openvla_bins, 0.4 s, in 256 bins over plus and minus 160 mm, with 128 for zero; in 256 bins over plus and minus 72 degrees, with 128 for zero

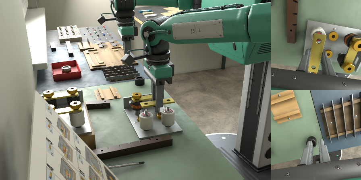R -34 -141 1216, 4 91 41, -18 -40 90, 15. L 65 32 893, 3 91 41, -27 -39 88, 25. Base. Camera 504, -3 -91 -42

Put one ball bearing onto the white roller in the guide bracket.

128 128 128 128 128 128 34 128 144 135 128 128 128 39 128 128 128
